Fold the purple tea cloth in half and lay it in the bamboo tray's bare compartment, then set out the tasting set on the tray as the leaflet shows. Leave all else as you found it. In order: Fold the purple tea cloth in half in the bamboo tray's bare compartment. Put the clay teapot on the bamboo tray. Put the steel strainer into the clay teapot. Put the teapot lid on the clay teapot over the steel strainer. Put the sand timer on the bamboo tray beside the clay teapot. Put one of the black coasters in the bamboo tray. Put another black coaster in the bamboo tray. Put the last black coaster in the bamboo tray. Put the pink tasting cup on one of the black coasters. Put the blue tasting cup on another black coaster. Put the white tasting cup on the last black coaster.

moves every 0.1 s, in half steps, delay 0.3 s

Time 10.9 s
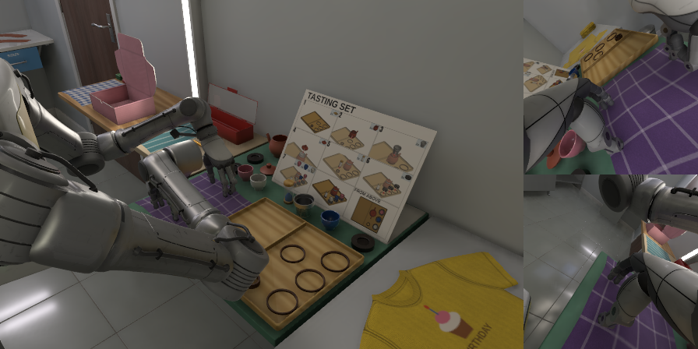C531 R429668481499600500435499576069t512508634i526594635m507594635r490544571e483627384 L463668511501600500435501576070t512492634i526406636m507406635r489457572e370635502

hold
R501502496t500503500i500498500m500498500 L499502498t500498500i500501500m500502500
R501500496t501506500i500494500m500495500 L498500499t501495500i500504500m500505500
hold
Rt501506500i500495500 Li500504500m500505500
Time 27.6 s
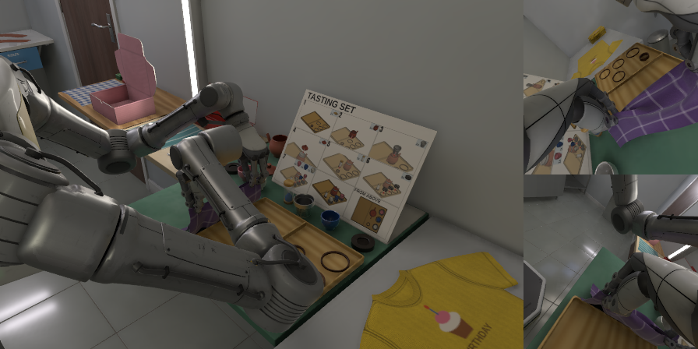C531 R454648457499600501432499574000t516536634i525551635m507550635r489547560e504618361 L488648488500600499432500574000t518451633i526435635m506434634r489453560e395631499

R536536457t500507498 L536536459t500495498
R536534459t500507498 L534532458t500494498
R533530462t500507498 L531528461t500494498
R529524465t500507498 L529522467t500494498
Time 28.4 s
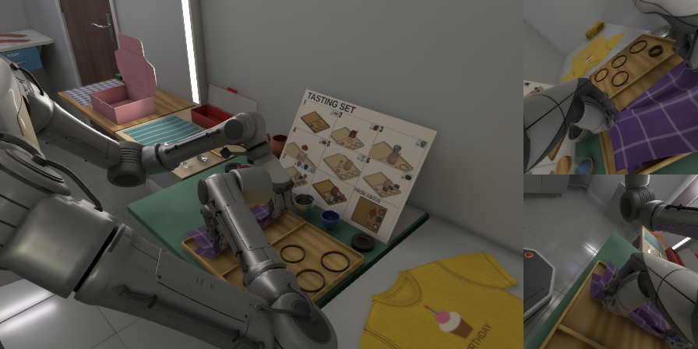C531 R470663440499600501432499574000t516536634i525551635m507550635r489547560e506621339 L504663471500600499432500574000t518451633i526435635m506434634r489453560e405635488

Rt500507498 Lt500495498
Rt500507498 Lt500494498
Rt500507498 Lt500494498
Rt500507498 Lt500494498
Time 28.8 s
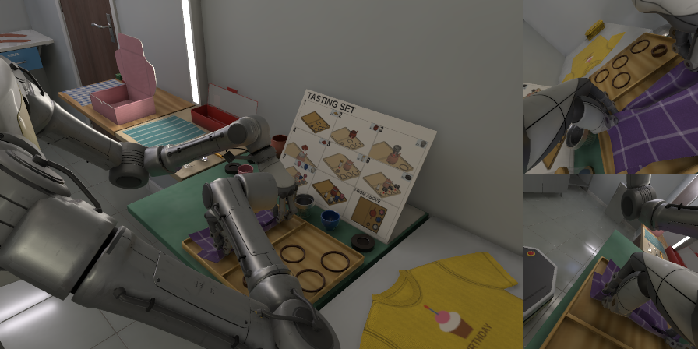C531 R472664438499600501432499574000t516536634i525551635m507550635r489547560e506620335 L506664469501600500432500574000t518451633i526435635m506434634r489453560e407635487

R498498501t500507498 Lt500494498
Rt500507498 Lt500494498
Rt500507498 Lt500495498
Rt500507498 Lt500495498
Rt500507498 Lt500495498
Rt500507498 Lt500494498
R504500493t500507498 Lt500494498
R510500486t500507498 L498500499t500494498
R513500483t500507498 Lt500494498
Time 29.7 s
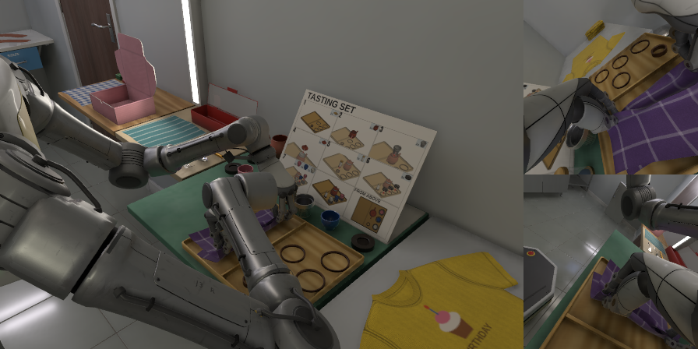C531 R472664438499600500432499574000t516536634i525551635m507550635r489547560e506620336 L506664469501600500432501574000t518451633i526435635m506434634r489453560e407635487

R512500483t500507498 L499500498t500494498
R508500488t500507498 L498500499t500495498
Rt500507498 Lt500495498
Rt500507498 Lt500495498
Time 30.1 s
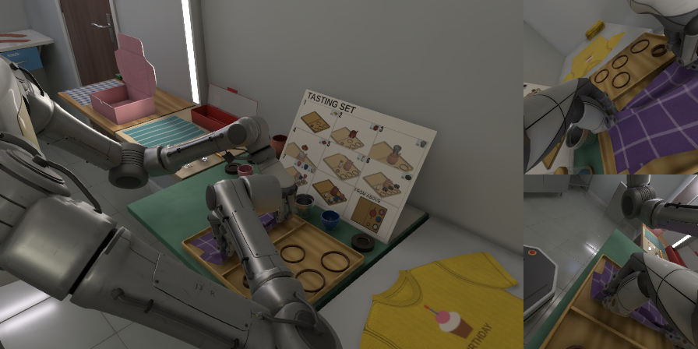C531 R474664436499600500432499574000t516536634i525551635m507550635r489547560e507619333 L506664469501600500432501574000t518451633i526435635m506434634r489453560e407635487

Rt500507498 L498498499t500494498
Rt500507498 Lt500494498
Rt500505499i500501500m499501499r500499502 Lt500499499i499503499m500501500r500501502
Rt499500500i501510502m500511500r500497506 Lt498509501i499498500m500498501r500503506
Rt499495501i501514501m500515501r500498506 Lt497517501i499494500m500496501r500502506
Rt499494500i501518501m500516500r500497508 Lt497517501m500495501r500503508
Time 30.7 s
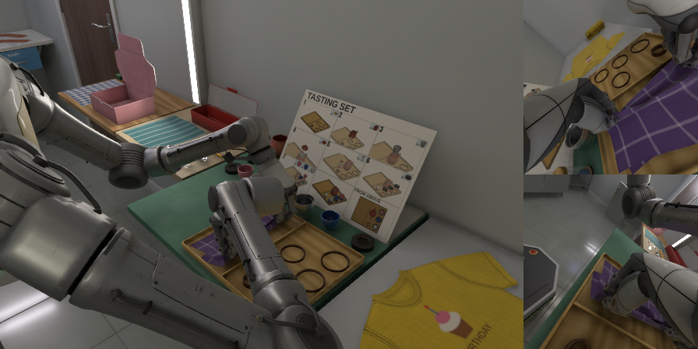C531 R476665435499600500432499574000t516536634i525551635m507550635r489547560e507619332 L506665469501600500432501574000t518451633i526435635m506434634r489453560e407635486

Ri500514499m500511500r500499506 Li500496500r500501506
hold
Rt500499500
hold
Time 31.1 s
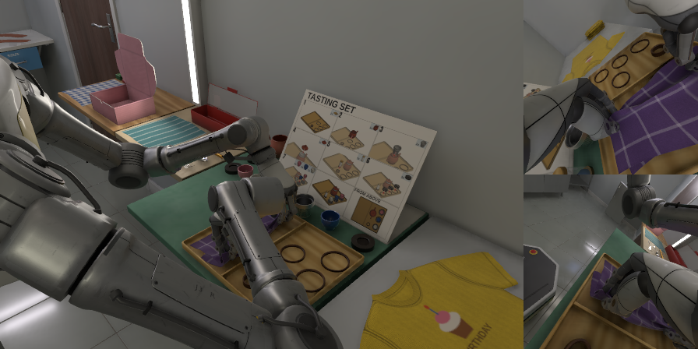C531 R476665435499600500432499574015t516532634i526562636m507565635r489544568e507619332 L506665469501600500432501574019t516465634i525431635m506430635r489456567e407635486

hold
R507496492 L507496490
R516494482 L514492481
R521492473 L521490473
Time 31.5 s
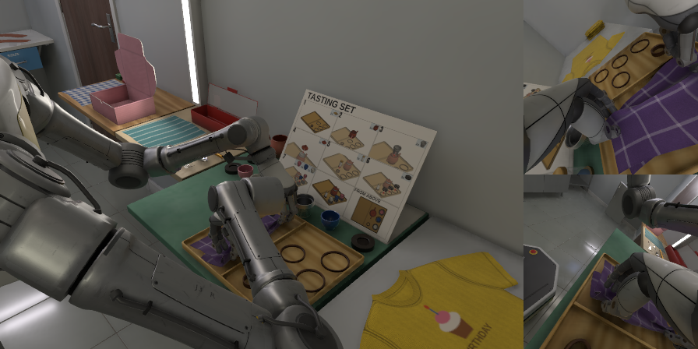C531 R476665435499600500432499574025t515530634i526571636m507571635r489543571e507619332 L506665469501600500432501574025t515470634i525429635m506429636r489457571e407635486

R524492470 L523492472
R523486472 L526486470
R523476473 L523474472
R517452478 L517452480e530484490
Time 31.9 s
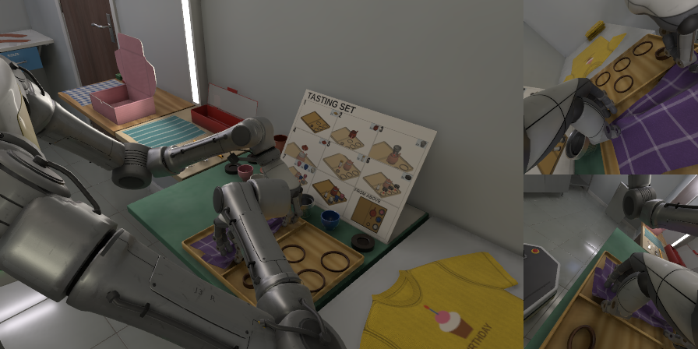C531 R479664431499600501432499574025t515530634i526571636m507571635r489543571e508617328 L510664465501600500432501574025t515470634i525429635m506429636r489457571e410635485

R510434486 L510434486
R505436491 L505436491
R501452496 L502450494
R502474499 L498472499
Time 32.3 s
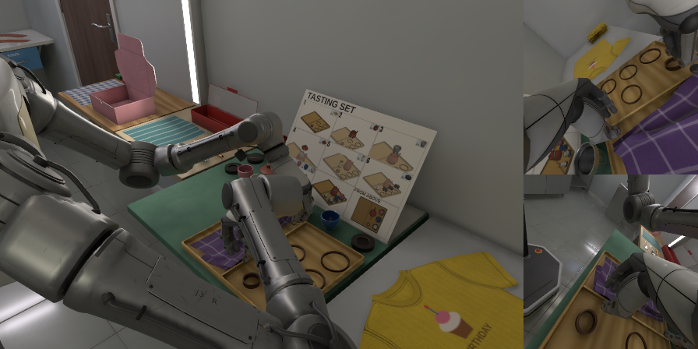C531 R484656425499600501432499574025t515530634i526571636m507571635r489543571e510612322 L515656460501600500432501574025t515470634i525429635m506429636r489457571e416632483

R500490500
hold
L498498499
Li500499500
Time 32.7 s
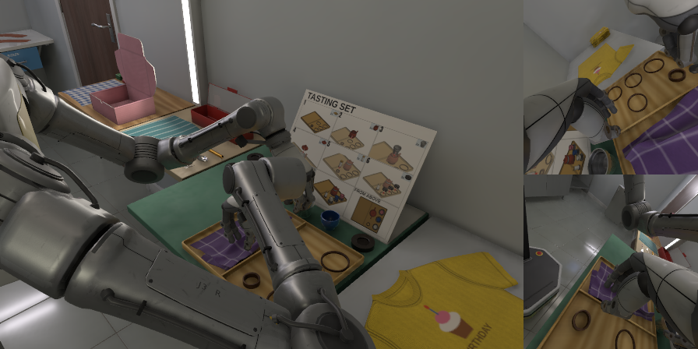C531 R485648425499600501432499574025t515530634i526571636m507571635r489543571e513606322 L515648459501600500432501574025t515470634i525429635m506429636r489457571e419629483

Lt501492500i502486501m501495501r500500501
Lt505469495i503458497m501470505r500501517
Lt511445482i503439485m500435496r496473551
Lt513439470i502437471m498424480r493417550
Lt510455471i500462477m497441470r493395517
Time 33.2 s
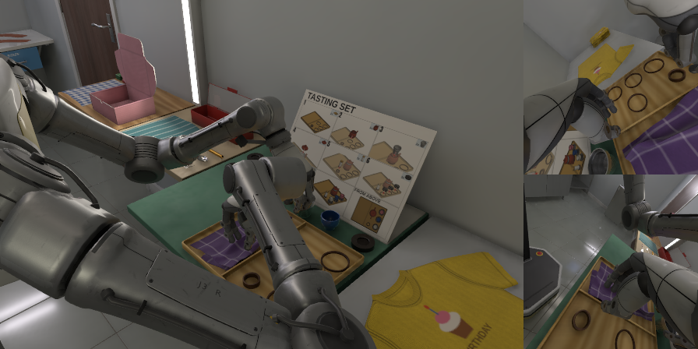C531 R485648425499600500432499574025t515530634i526571636m507571635r489543571e514606322 L515648459501600500432501574026t515468634i526425636m507427636r489457571e419629483

Lt505479483i499485489r496417480
Lt501496496i500493493m499493493r499473486
Lt499503502i501500500m500509509r500496496
Lt499505502i502510509m500554525r502530517
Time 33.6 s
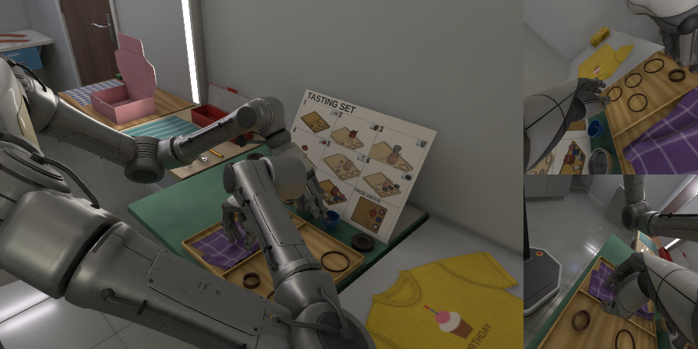C531 R485648425499600500432499574025t515530634i526571636m507571635r489543571e514606322 L515648459501600500432501574039t528403609i529352612m505345621r482380629e419629483

Lt498510500i502522518m501604502r505584509
Lt498512498i502527518m501603450r507604466
Lt498510498i501520512m501558433r506572438
Lt499508498i500511505r502522446
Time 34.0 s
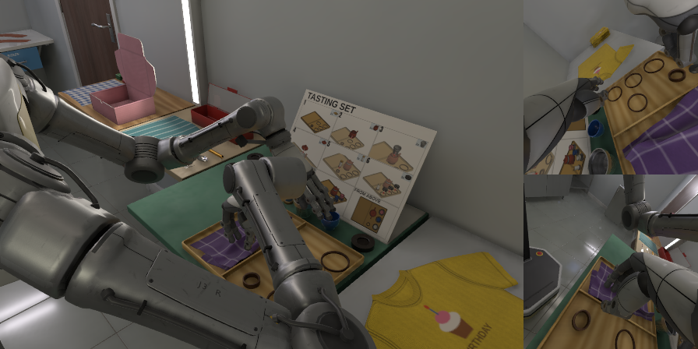C531 R485648425499600500432499574025t515530634i526571636m507571635r489543571e514606322 L515648459501600500432501574031t529400605i530351611m505356628r482358618e419629483

Lt500503498i500506503
Lt500503500i500503501m500499495r500498492
Ri500501500 Lt500501501m500500497
Rt501507500i501514501m500506502r500500501 Lr500500499
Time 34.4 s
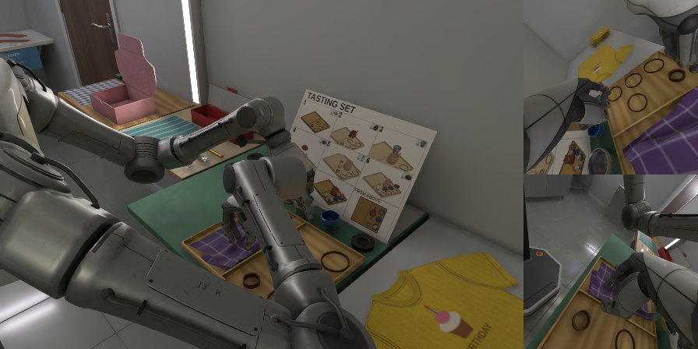C531 R485648425499600500432499574025t515530634i526571636m507571635r489543571e514606322 L515648459501600500432501574000t528412602i531378630m506457574r489461571e419629483

Rt505530496i503539498m500531505r500499517 Lt500501501m500500498
Rt510554483i503564483m499565496r497527551
Rt512560472i502561473m498576480r493583550
Rt510545472i500538477m498559470r493605516
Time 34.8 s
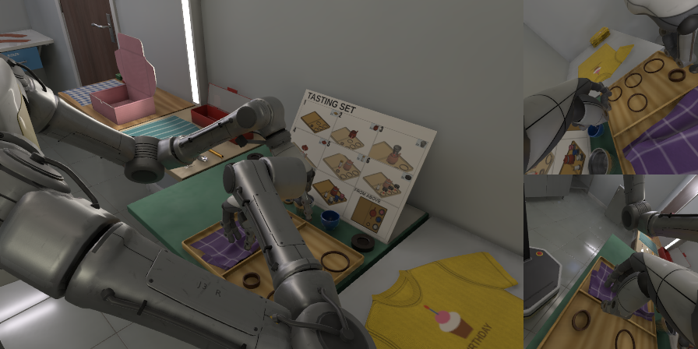C531 R485648425499600500432499574026t515531634i526575636m507572636r489543572e514606322 L515648459501600500432501574000t527414602i531381631m506456571r489459563e419629483

Rt505521484r496577485
Ri500508492m499507494
Rt500501498i501501499m499489509r499509492
Rt500497499i502488510m500442526r501476514
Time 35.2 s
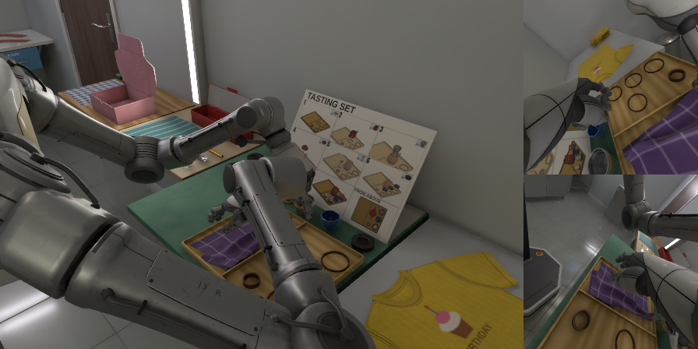C531 R485648425499600500432499574040t527589615i529642616m506647627r484598631e514606322 L515648459501600500432501574000t527415602i531381631m506456570r489459563e419629483

Rt498490499i502479517m501395500r505417513
Rt498486499i502475517m501401453r508393471
Rt498487499m500444437r506426439
Rr503476443
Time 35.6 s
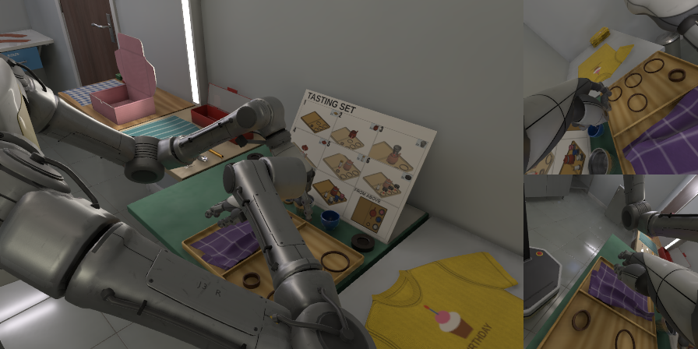C531 R485648425499600501432499574028t530602603i530648611m505642628r481645615e514606322 L515648459501600500432501574000t527415602i531381631m506456570r489459563e419629483

Rt499496501i499493504
Rt500498500r500501493
R496500501t500499500m500500497 L496498501
R492504500 L479498508500502500500
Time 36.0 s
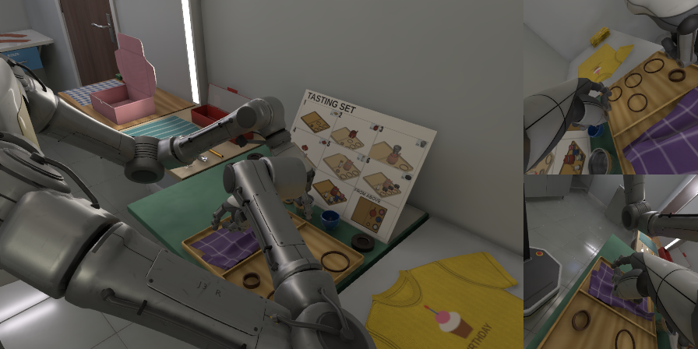C531 R485648425499600500432499574000t528587602i532624628m505543577r489540571e514606322 L515648459501600500432501574000t527415602i531381631m506456570r489459563e419629483

R486508498 L457500516500504500500
R482512499m500500497 L433500528500506500500
R480516498 L412500536500510500500
R478518497 L400502540499510502500
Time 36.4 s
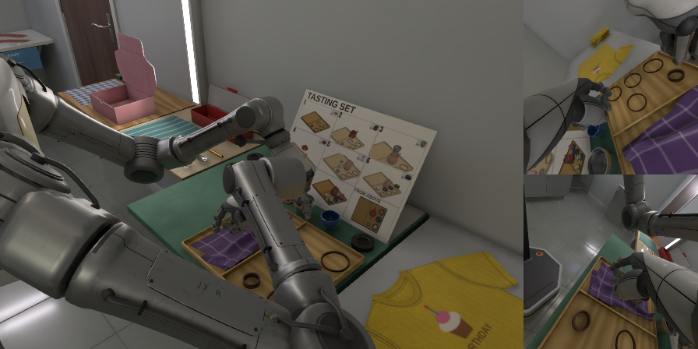C531 R484649425499600500432499574000t527585602i531619631m505543574r489541564e513606322 L514648460501600500433500574000t527415602i531381631m506456570r489459563e418630484

R478518497m501500497 L397502542499510502500e422518529
R482520499499500498500 L395502541499512502500e421516526
R484522497 L395504537499512502500
R488520498 L393508528499510504500
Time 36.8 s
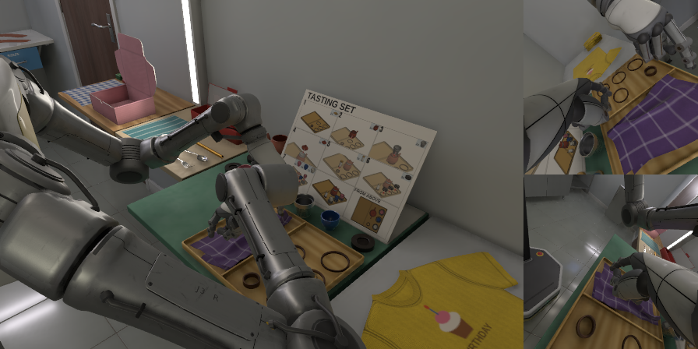C531 R481652424499600501432499574000t527585602i531619631m505543572r489541564e512609321 L497648467501600500437500578000t527415602i531381631m506456570r489459563e404634491

R490516499m500500498 L391512515499510504500
R494516498 L394520491
R496518499 L403528468e413526478
R497518497 L422534461e426528469
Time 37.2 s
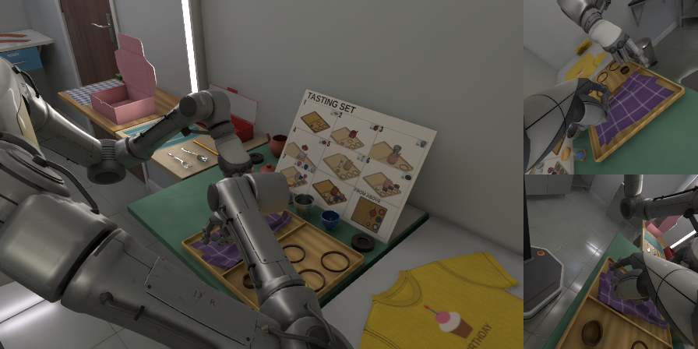C531 R478656424500600500432500574000t527586601i531619631m506544571r489541564e510612322 L478649474501600500443501582000t527415602i531381631m506456570r489459563e385637496

R499516498 L442538465e442522470
R500514500 L467540477
R500514500 L486538490
L495524496
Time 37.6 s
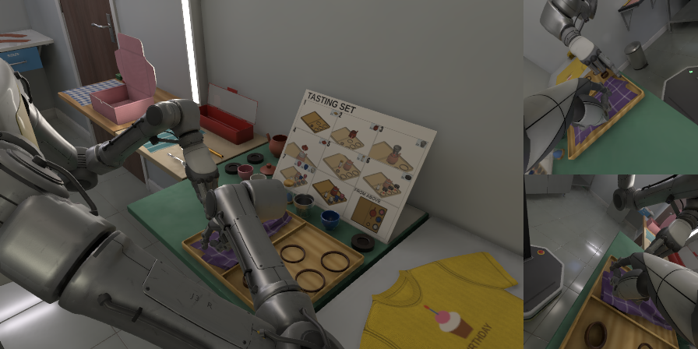C531 R477660424500600500432500574000t527586601i531619631m506544571r489541564e508614321 L455655470501600500445500584000t527415602i531381631m506456570r489459563e366642492

hold
hold
hold
R498508501 L498508499
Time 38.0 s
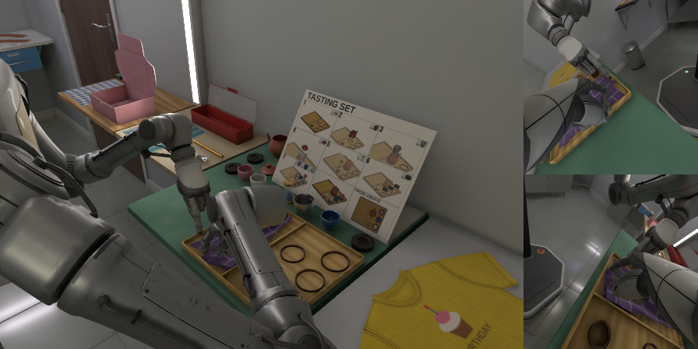C531 R477663424500600500432500574000t527586602i531619631m506544571r489541564e507616321 L451662467500600500446500584000t527415602i531381631m506456570r489459563e360644489

R496516505 L496518499
R494516505 L495520496
R496510501 L497514497
R498510499 L497510497
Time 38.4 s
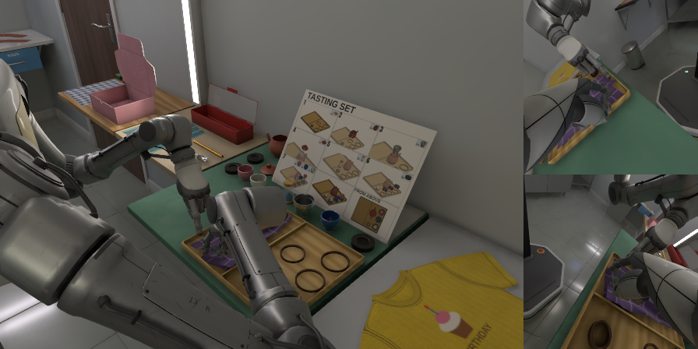C531 R477665424500600500432500574000t527586601i531619631m506544571r489541564e507616321 L451664467500600500445500584000t527415602i531381631m506456570r489459563e360644488

R500510500 L499508498
R500508500 L498510499
R499506498 L498508499
R499504498 L498504499
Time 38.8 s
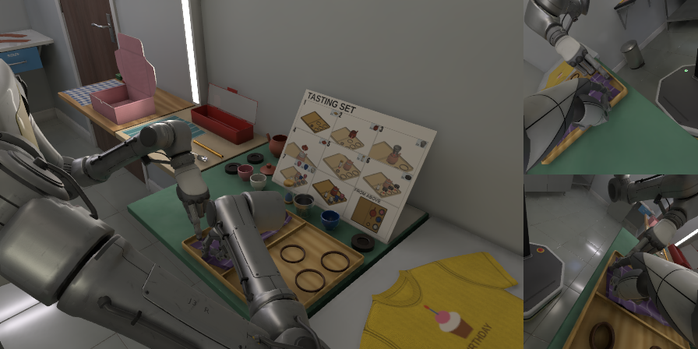C531 R476667425500600500432500574000t527586601i531619631m506544571r489541564e506618322 L450667467500600500446500584000t527415602i531381631m506456570r489459563e358645487

hold
hold
R495500503i501499500
R492500506
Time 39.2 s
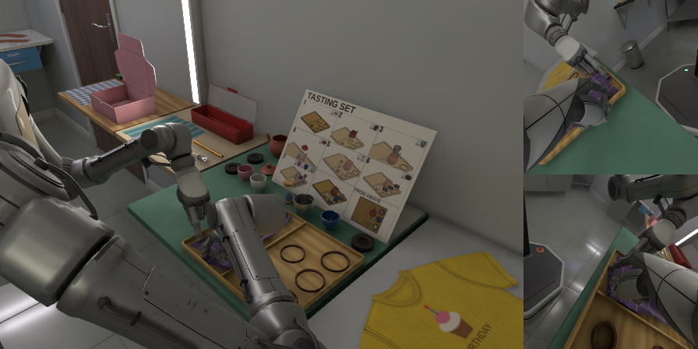C531 R476669425500600500432500574000t527586601i531619631m506544571r489541564e506618322 L450669467500600500446500584000t527415602i531381631m506456570r489459563e357645487

R489500507
R489500507
R489500507
R489500507
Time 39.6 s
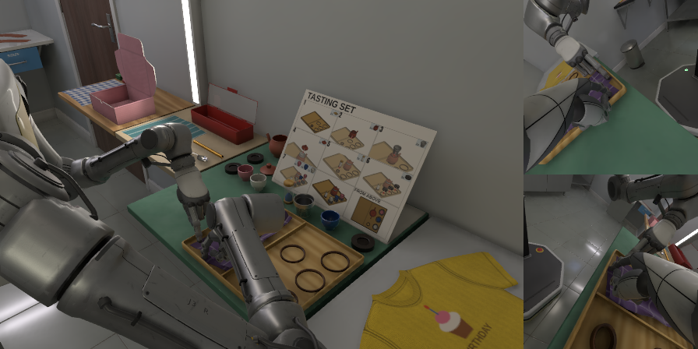C531 R476669425500600500432500574000t527586601i531618631m506544571r489541564e506619322 L450669467500600500446500584000t527415602i531381631m506456570r489459563e357645487

R491500508
R491500508i500501500 Li500500501
hold
hold
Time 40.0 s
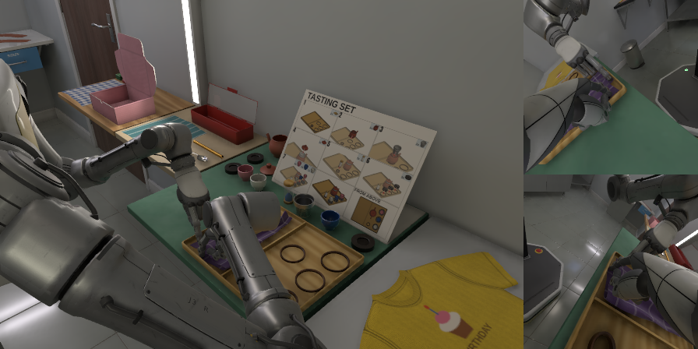C531 R474669427500600500432500574000t527586601i531618631m506544571r489541564e505620324 L450669467500600500446500584000t527415602i531381631m506456570r489459563e357645487

R498500499
hold
Ri499499500
R494500505 Li499500499
R491500508
R489500509
R489500509
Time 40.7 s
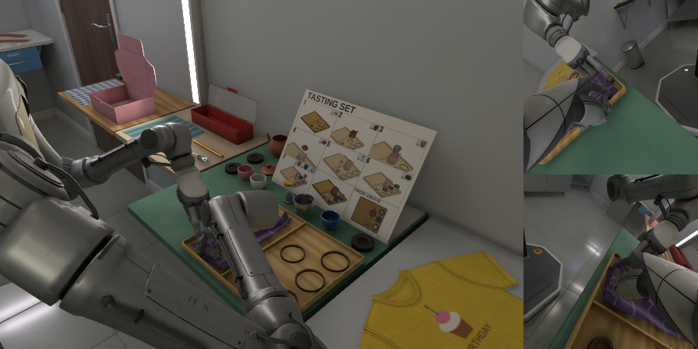C531 R473669428500600500432500574000t527586601i531619631m506544571r489541564e505620326 L450669467500600500446500584000t527415602i531381632m506456570r489459563e357645487

R489500509 Li501500500
R489500509
R489500509i501500500
R489500507
